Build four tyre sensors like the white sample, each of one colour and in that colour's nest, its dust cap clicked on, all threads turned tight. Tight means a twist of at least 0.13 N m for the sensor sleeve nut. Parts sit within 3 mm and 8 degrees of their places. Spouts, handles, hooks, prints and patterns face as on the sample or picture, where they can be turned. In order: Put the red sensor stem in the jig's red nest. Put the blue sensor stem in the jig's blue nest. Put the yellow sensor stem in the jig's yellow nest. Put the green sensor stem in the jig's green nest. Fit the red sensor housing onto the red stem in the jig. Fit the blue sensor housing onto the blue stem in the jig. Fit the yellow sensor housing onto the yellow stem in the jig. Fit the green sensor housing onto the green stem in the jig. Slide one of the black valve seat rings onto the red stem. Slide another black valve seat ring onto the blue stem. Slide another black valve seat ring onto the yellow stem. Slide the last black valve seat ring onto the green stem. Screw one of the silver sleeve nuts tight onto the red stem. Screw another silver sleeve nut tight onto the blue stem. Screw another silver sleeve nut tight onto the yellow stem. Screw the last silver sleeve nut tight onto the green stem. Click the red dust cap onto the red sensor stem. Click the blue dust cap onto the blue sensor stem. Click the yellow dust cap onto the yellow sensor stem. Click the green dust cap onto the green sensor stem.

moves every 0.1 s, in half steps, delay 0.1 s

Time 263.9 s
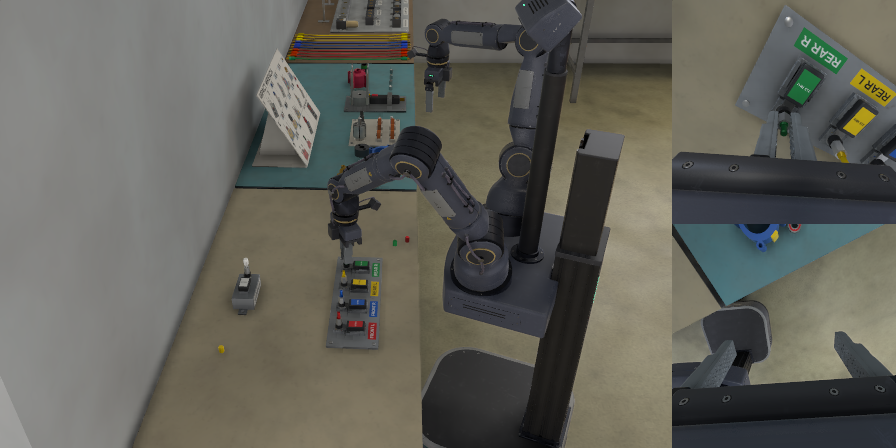C534 R572734761500600500542500591110e633666712 L499783622500600500526500403012e538676575

L502502498500604500500e487514479
L502502498500586500500
L502502498500554500500
hold
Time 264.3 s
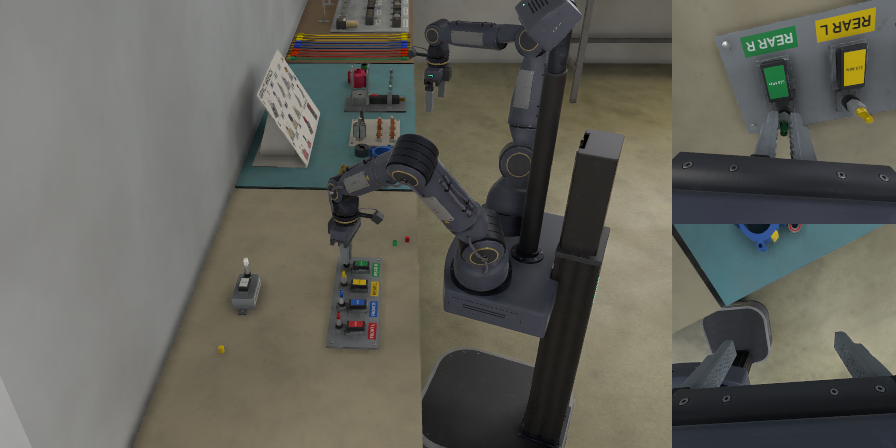C534 R572734761500600500542500591110e633666712 L499783622500600500460500408012e536678571

hold
hold
L502502498500500500510
hold
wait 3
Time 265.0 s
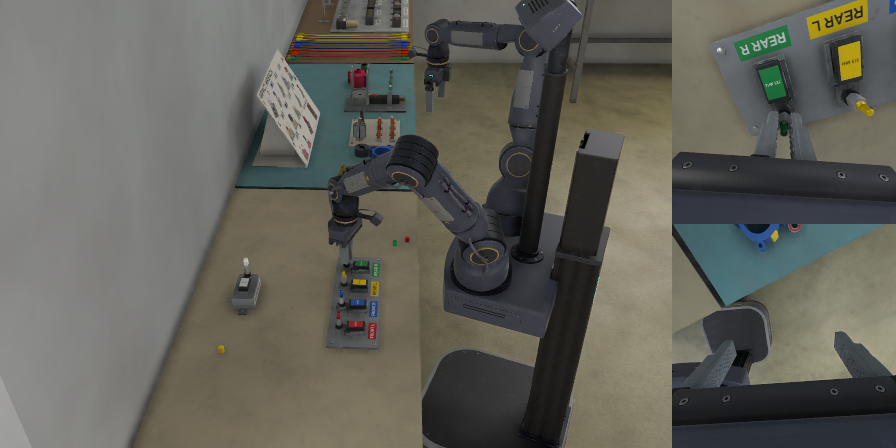C534 R572734761500600500542500591110e633666712 L499783622500600500456500410016e536678570

hold
L502498500500482500500
L502498500500448500500
L502498500500416500500
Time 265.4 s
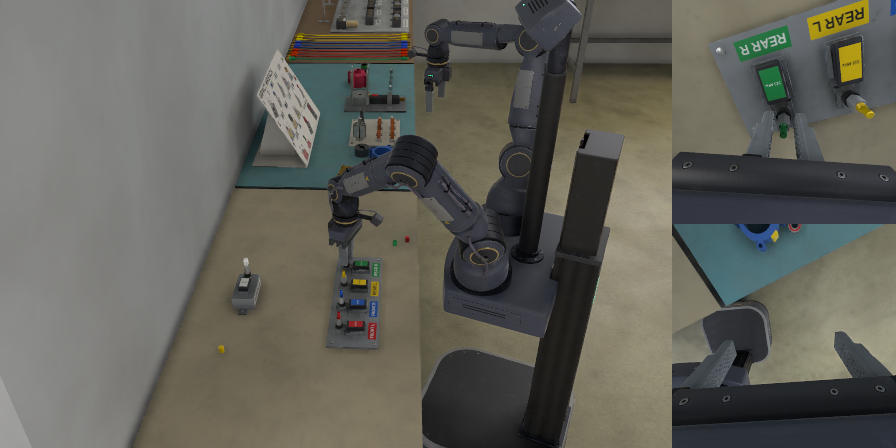C534 R572734761500600500542500591110e633666712 L499784622500600500460500408022e536678571

L500498498500398500500
L500498498500388500500
L502498498500380500500
L502498500500380500500
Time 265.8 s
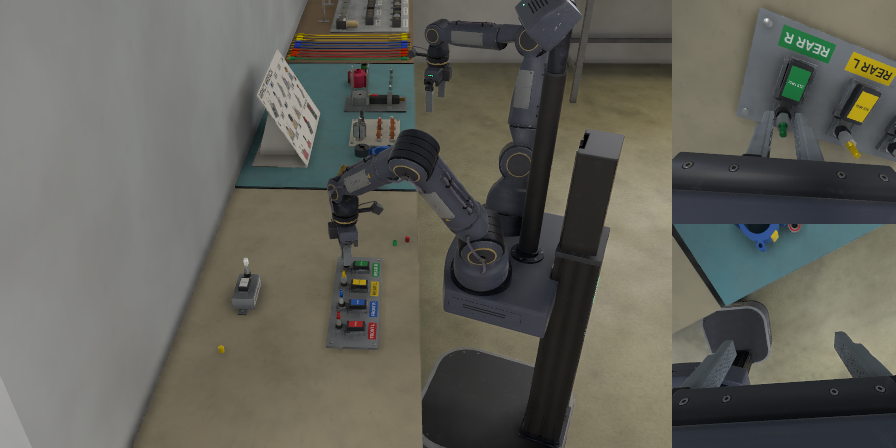C534 R572734761500600500542500591110e633666712 L499784622500600500526500403022e537676574

L502498500500382500500
L502498498500384500500
L502498498500382500500
L502498500500382500500
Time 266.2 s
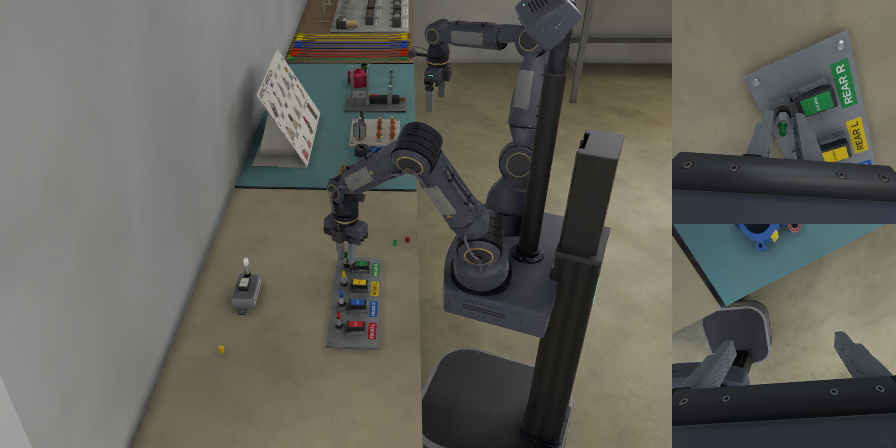C534 R572734761500600500542500591110e633666712 L499783622500600500589500455022e539674577

L500500500500382500500
L500500498500380500500
L502498498500382500500
L502498500500382500500
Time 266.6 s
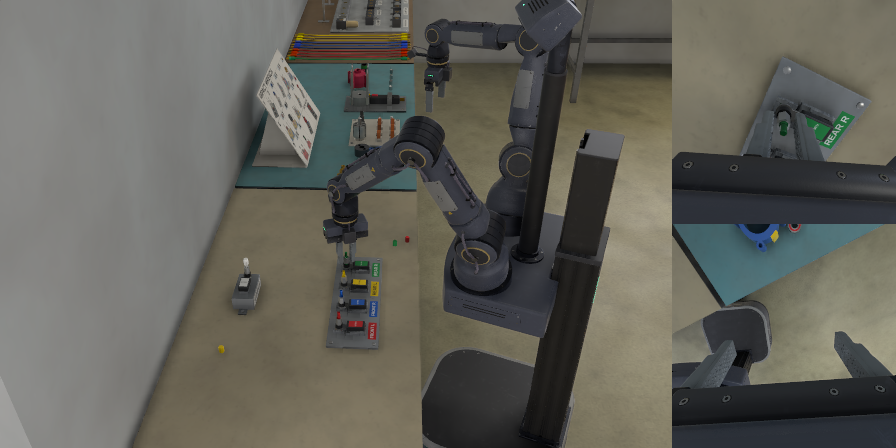C534 R572734761500600500542500591110e633666712 L499784622500600500588500547022e541672582

L502498500500384500500
L502498498500382500500
L502498498500382500500
L502498500500380500500
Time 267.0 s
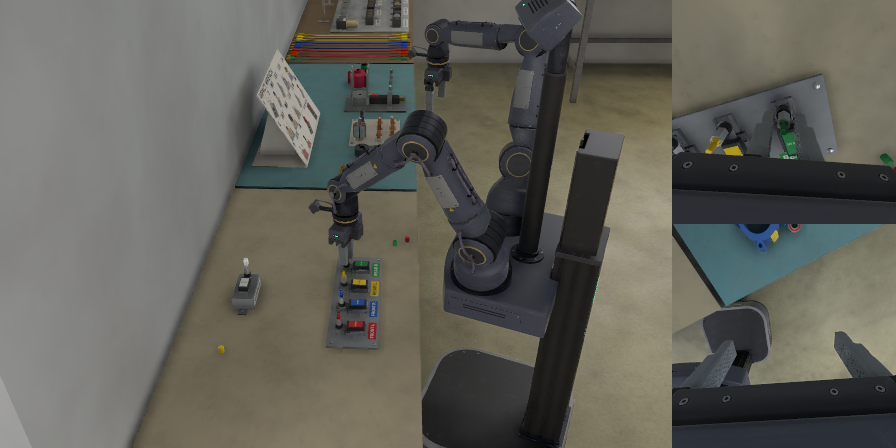C534 R572734761500600500542500591110e633666712 L499783622500600500525500597022e543671585

L502500500500382500500
L500500500500384500500
L502498498502384500500
L502498498502384500500
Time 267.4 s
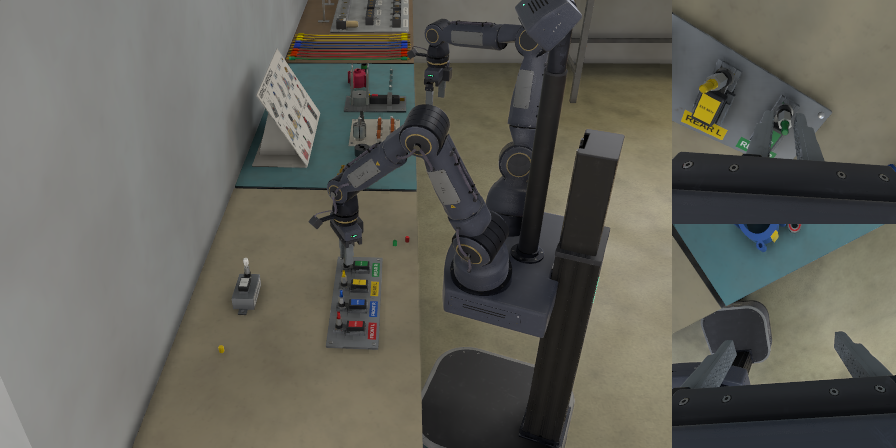C534 R572734761500600500542500591110e633666712 L499783622501600500445500583022e544669590

L502498498500382500500
L502500500498390500495
L500498500500400500500e507498518
L502498498500426502500
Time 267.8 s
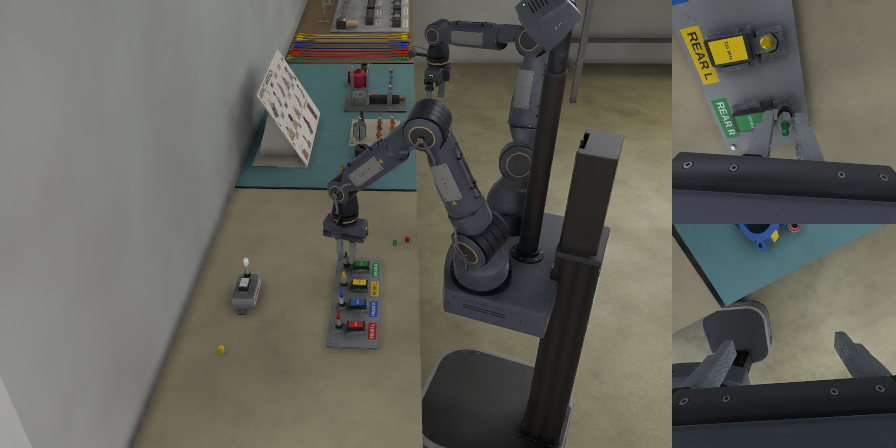C534 R572734761500600500542500591110e633666712 L499783622500600500404500526022e546669594

L500498498500464502500
L502500498500490500500
hold
L502500498500500500491
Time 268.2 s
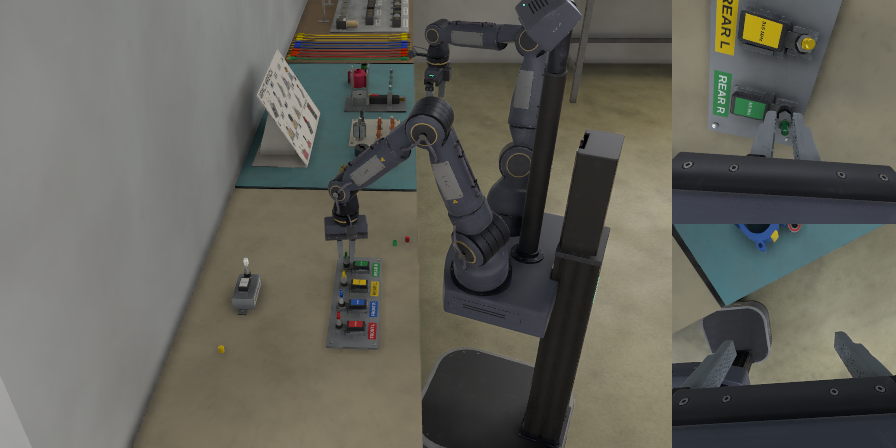C534 R572734761500600500542500591110e633666712 L499783622500600500400500493017e547668595

L502498500
L502498500
hold
L502498498500524500500
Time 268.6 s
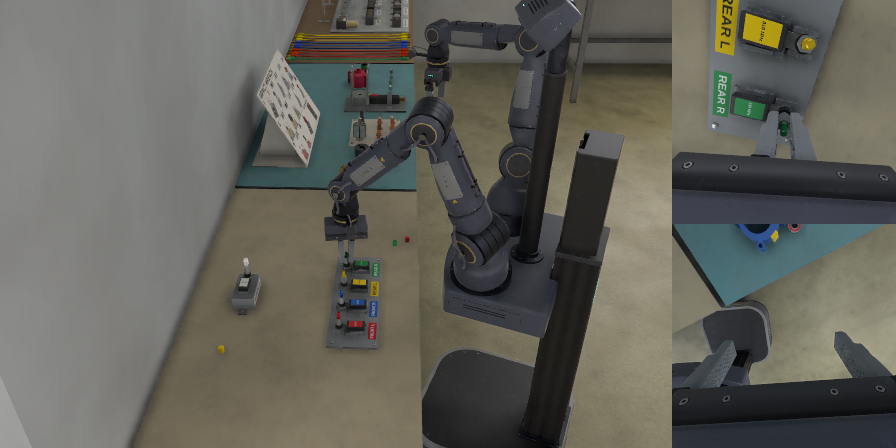C534 R572734761500600500542500591110e633666712 L499783622500600500400500493012e547668595

L502500498500568500500
L502500498500600500500
L502500500500616498500
L504500500500616498500
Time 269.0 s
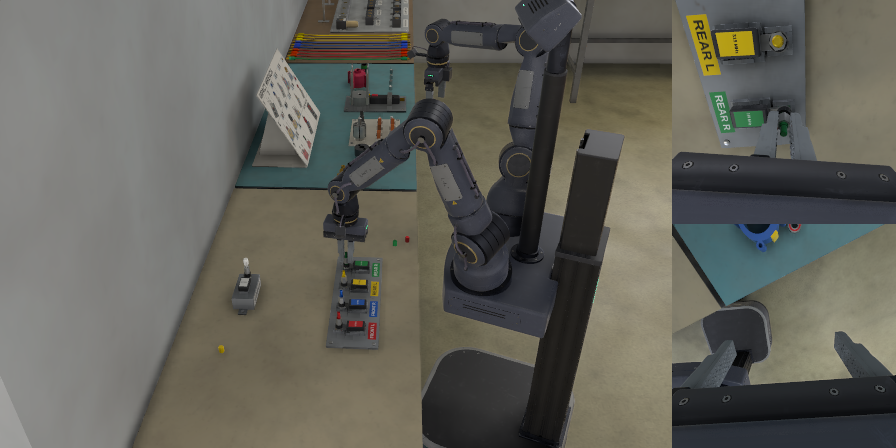C534 R572734761500600500542500591110e633666712 L499783622499600500409499542012e545669591

L504500500500618498500
L504500498500616500500
L504500498500618500500
L504500498500616498500
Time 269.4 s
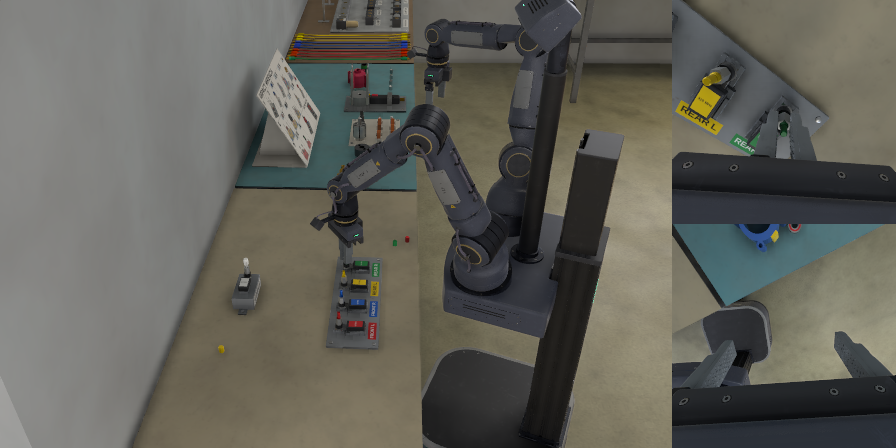C534 R572734761500600500542500591110e633666712 L499783622500600500461500592012e544670588

L504500498500620498500
L504500498500616498500
L504502498498618500500
L504502498498618500500
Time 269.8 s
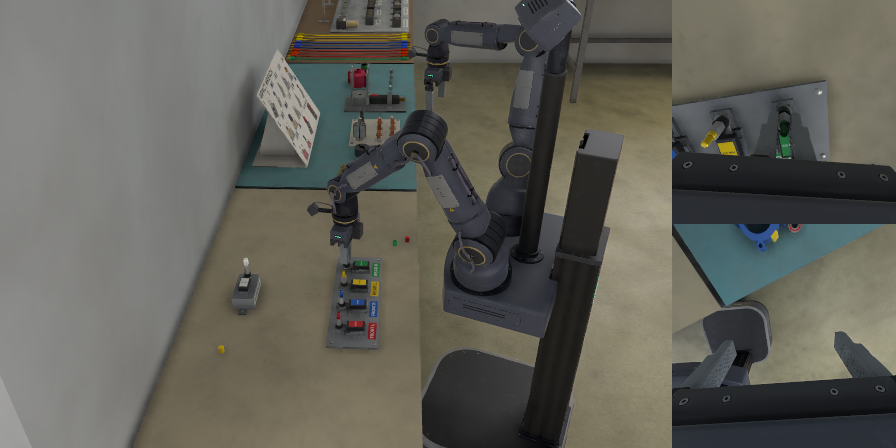C534 R572734761500600500542500591110e633666712 L499783622500600501542500591012e542671584

L504502498498618498500
L504502498500616498500
L504502498500618498500
L504502498500618500500
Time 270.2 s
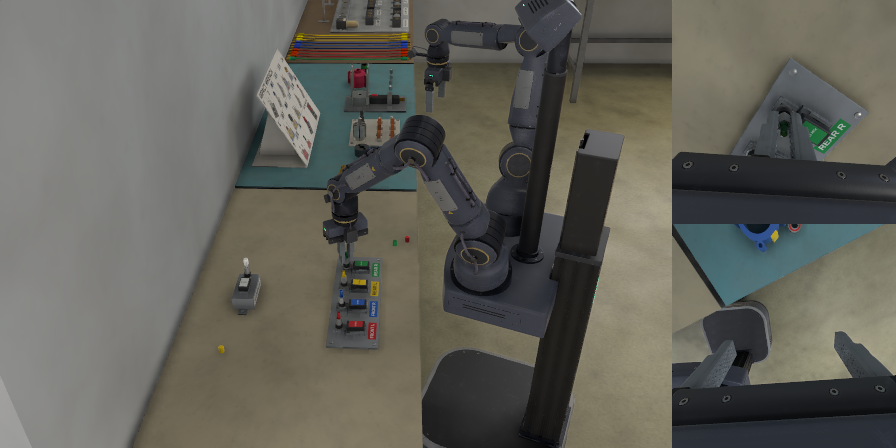C534 R572734761500600500542500591110e633666712 L499783622500600500598500519012e540673580

L504502498498618500500
L502502498498618500500
L502502498500618500500
L502502496500618498500
